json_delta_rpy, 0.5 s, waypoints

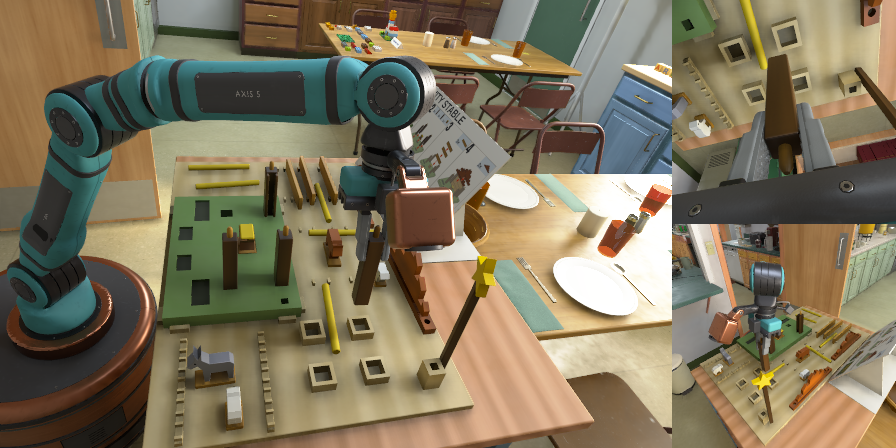R 826 -322 1127, 4 -21 -98, 98 21 0, 23. Base. Camera 735 -804 1530, 5 80 -60, 99 4 14

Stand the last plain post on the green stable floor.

{"arm": {"position": {"x": -151.2, "y": 172.1, "z": 17.3}, "rotation": {"roll": 0.8, "pitch": -0.1, "yaw": 2.0}, "grip": 0.00}, "base": {"forward": 0.1, "left": 0.0, "turn_left": 0.0}}
